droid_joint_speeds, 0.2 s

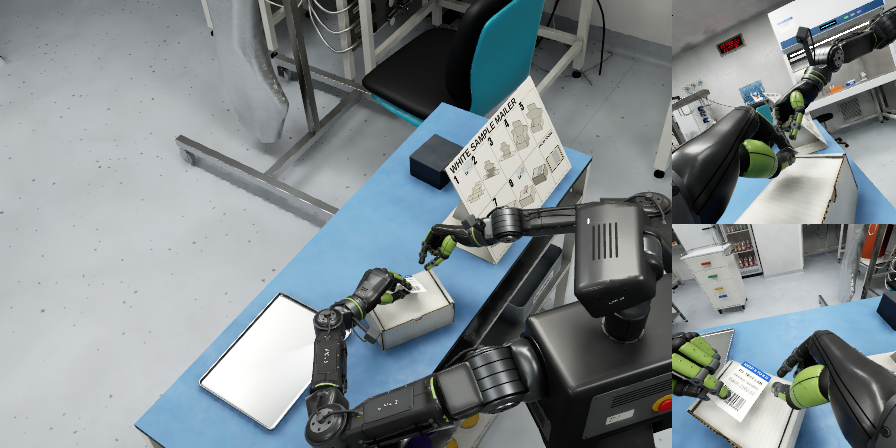R joints 74 12 -90 82 54 -31 85, 524 172 143, -18 68 -71, 97 25 0, 0, tips 15 36 125, 16 58 125, 6 43 74, -10 40 66, -22 39 59. L joints 19 65 -33 92 -24 45 98, 467 244 141, 20 -72 -67, -52 50 -69, 0, tips 17 -43 124, 20 -53 126, 6 -45 62, -10 -43 56, -22 -42 51. Torso joints 454. Base. Camera -613 558 1593, 67 -11 -73, -27 -96 -11

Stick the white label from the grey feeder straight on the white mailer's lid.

[0.00, -0.01, 0.00, -0.02, 0.00, 0.01, -0.01, 1.00, 0.000, 0.000, 0.000, 0.000, 0.000, 0.000, 0.000, 0.000, 0.000, 0.000, 0.000, 0.000, 0.000, 0.000, 0.000, 0.01, -0.01, -0.01, -0.01, -0.01, 0.00, 0.01, 1.00, 0.000, 0.000, 0.000, 0.000, 0.000, 0.000, 0.000, 0.000, 0.000, 0.000, 0.000, 0.000, 0.000, 0.000, 0.000, 0.000, 0.000, 0.000, 0.00]
